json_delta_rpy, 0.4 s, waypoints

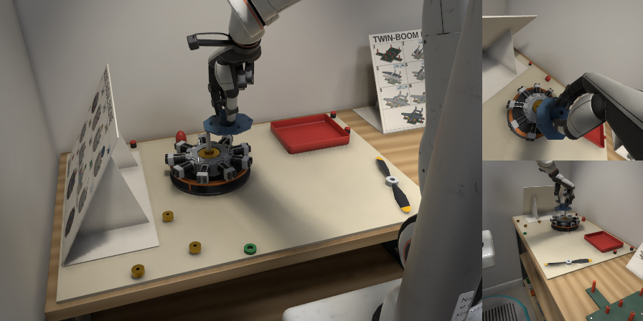R 660 137 199, -1 -1 -100, 100 3 -1, 29, tips 21 39 176, 34 89 178, 9 90 177, -15 60 79, -31 60 72. Base. Camera -248 370 628, 82 -24 -52, -29 -96 -2

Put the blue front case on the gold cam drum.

{"arm": {"position": {"x": 36.1, "y": 41.0, "z": -7.6}, "rotation": {"roll": 0.4, "pitch": -0.6, "yaw": -4.5}, "grip": 0.11, "thumb": {"thumb_x": 3.3, "thumb_y": 24.0, "thumb_z": -7.0}, "index": {"index_x": -2.2, "index_y": -12.3, "index_z": -3.7}, "middle": {"middle_x": -0.5, "middle_y": -9.8, "middle_z": -4.1}, "ring": {"ring_x": -0.3, "ring_y": 0.0, "ring_z": 0.3}, "little": {"little_x": 0.6, "little_y": -0.1, "little_z": 0.0}}}
